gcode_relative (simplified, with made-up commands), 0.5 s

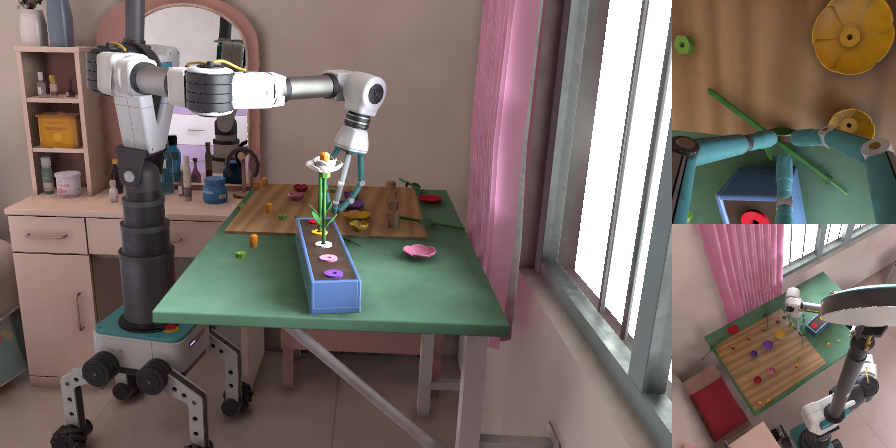R 617 -172 850, -23 -8 -97, 92 -35 -19, 15, tips 0 -14 199, 12 7 199, -12 8 199. Base. Camera 948 -1640 1253, -21 94 -28, 98 22 2

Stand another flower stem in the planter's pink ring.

G91 G1 X-6.6 Y-2.3 Z-36.1 A0.8 B-3.0 C-0.9 S15.6
